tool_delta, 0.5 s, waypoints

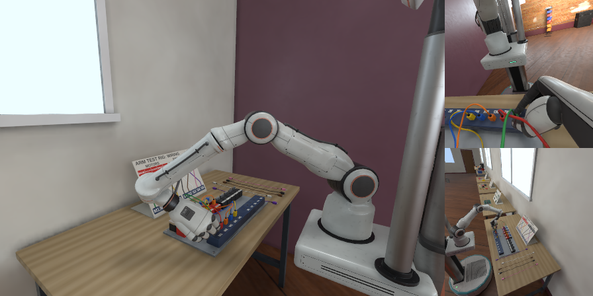R -26 452 743, 39 71 59, 75 13 -65, 0, tips 18 53 177, 22 81 179, 9 65 89, -14 61 79, -31 59 72. Base. Camera 533, 0 19 98, 100 -2 0

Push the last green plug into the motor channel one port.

R492502508500500500500t506533487i506467485m500500500r499500500l501500500 B500500500
